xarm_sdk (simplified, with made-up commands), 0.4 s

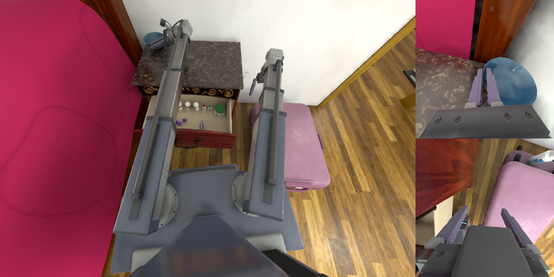R 621 -378 202, 0 0 -100, 0 -100 0, 80. L 932 235 339, 18 89 -42, 95 -4 32, 8. Camera 22 -7 880, 43 -4 -90, -10 -99 0
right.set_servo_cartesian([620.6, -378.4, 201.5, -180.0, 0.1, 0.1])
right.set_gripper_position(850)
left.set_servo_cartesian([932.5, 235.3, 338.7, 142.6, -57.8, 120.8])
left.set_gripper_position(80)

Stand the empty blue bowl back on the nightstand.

right.set_servo_cartesian([620.4, -378.4, 201.7, -180.0, 0.1, 0.1])
left.set_servo_cartesian([931.4, 234.3, 330.2, 145.7, -56.1, 118.2])
left.set_gripper_position(451)
